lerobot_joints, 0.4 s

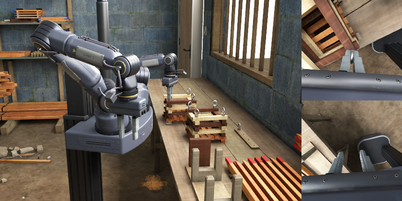R joints -42 -28 -65 113 -45 76 87, 240 -466 283, 0 0 -100, -99 16 0, 38. L joints 124 74 114 128 -83 101 -9, 182 456 169, 0 0 -100, -25 -97 0, 6. Torso joints 567. Base. Camera 569 -1402 670, -25 93 -27, 97 26 -1
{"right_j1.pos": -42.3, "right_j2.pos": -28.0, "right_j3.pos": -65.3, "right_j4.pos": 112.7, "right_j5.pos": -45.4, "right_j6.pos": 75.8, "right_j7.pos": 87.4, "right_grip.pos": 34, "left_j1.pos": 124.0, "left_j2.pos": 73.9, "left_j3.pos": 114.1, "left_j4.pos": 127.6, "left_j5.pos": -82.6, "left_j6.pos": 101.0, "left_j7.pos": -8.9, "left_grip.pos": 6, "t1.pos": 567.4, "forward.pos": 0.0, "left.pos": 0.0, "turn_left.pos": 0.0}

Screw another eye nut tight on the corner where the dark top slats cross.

{"right_j1.pos": -42.3, "right_j2.pos": -28.0, "right_j3.pos": -65.4, "right_j4.pos": 112.7, "right_j5.pos": -45.4, "right_j6.pos": 75.7, "right_j7.pos": 87.4, "right_grip.pos": 34, "left_j1.pos": 124.0, "left_j2.pos": 73.9, "left_j3.pos": 114.2, "left_j4.pos": 127.5, "left_j5.pos": -82.5, "left_j6.pos": 101.1, "left_j7.pos": -11.5, "left_grip.pos": 0, "t1.pos": 567.6, "forward.pos": -0.1, "left.pos": 0.1, "turn_left.pos": 0.0}
